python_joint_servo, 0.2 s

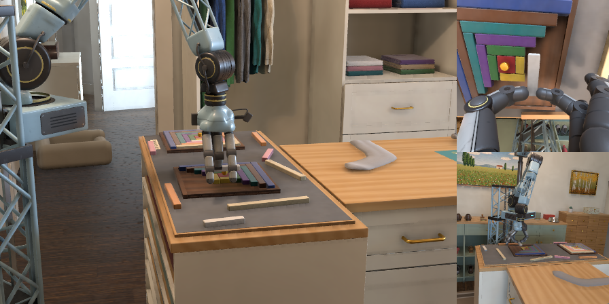R joints 25 36 -29 127 38 27 47, 392 -382 73, -1 0 -100, -66 -76 0, 12, tips 0 -20 158, 30 105 171, 0 16 160, -30 105 171. Torso joints 598. Base. Camera -917 -1480 575, 75 60 -26, 63 -78 0
arm.servo_j([0.428, 0.621, -0.500, 2.214, 0.669, 0.463, 0.822])
arm.gripper.move(0.012)
arm.move_thumb(0.000, -0.020, 0.158)
arm.move_index(0.030, 0.105, 0.171)
arm.move_middle(0.000, 0.016, 0.160)
arm.move_ring(-0.030, 0.105, 0.171)
torso.move(0.598)
base.move(0.000, 0.000, 0.000)

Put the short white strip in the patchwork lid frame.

arm.servo_j([0.456, 0.646, -0.463, 2.211, 0.703, 0.437, 0.802])
arm.gripper.move(0.000)
arm.move_thumb(0.000, -0.017, 0.156)
arm.move_index(0.030, 0.105, 0.170)
arm.move_middle(0.000, 0.011, 0.158)
